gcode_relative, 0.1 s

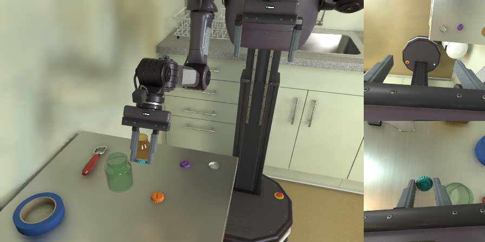R 623 -248 127, 54 0 -84, 14 -99 9, 31. L 444 -1 350, 0 0 -100, 0 -100 0, 110. Camera 1126 1 585, -81 -24 -54, -28 96 -1

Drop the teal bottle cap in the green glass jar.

T1 G91 G1 X-5.2 Y-17.6 Z3.7 A1.5 B-0.2 C-3.6 S28.4
